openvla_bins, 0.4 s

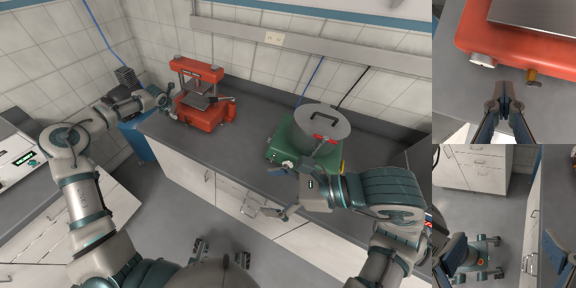R 129 120 411, -73 19 66, 32 -76 57, 96. L -215 -165 834, 9 10 99, 95 29 -11, 0. Base. Camera 1580, 0 -61 -79

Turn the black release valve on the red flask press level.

128 128 128 128 128 128 255 135 137 147 126 129 127 0 128 128 128
